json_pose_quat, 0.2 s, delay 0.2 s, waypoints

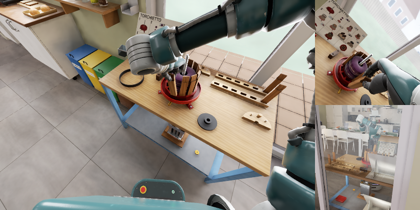R 502 -28 248, 16 -21 -96, 84 -49 25, 5, tips 14 36 124, 24 55 125, 6 57 125, -10 43 56, -22 42 51. Base. Camera 125 4 574, 58 4 -81, 6 -100 0
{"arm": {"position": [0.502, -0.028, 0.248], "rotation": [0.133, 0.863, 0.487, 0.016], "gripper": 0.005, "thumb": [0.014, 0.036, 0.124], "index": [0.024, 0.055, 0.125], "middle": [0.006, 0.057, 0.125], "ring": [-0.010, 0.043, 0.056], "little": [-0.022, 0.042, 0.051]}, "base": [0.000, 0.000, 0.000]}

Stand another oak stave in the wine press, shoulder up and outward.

{"arm": {"position": [0.540, -0.033, 0.229], "rotation": [0.140, 0.860, 0.491, 0.020], "gripper": 0.000, "thumb": [0.016, 0.046, 0.122], "index": [0.022, 0.048, 0.123], "middle": [0.006, 0.053, 0.123], "ring": [-0.010, 0.042, 0.056], "little": [-0.021, 0.041, 0.051]}}
